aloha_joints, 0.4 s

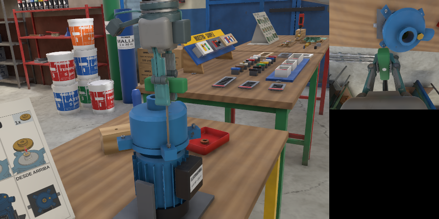R joints -18 103 156 156 -1 -104 -169, 766 222 304, -1 -3 -100, 12 -99 2, 20. Torso joints 613. Base. Camera 490 680 451, 50 -81 -31, -86 -51 -5
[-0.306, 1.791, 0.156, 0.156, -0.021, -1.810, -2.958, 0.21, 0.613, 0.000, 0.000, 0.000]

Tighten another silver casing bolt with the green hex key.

[-0.305, 1.789, 0.157, 0.157, -0.015, -1.813, -2.727, 0.12, 0.613, 0.000, 0.000, 0.000]
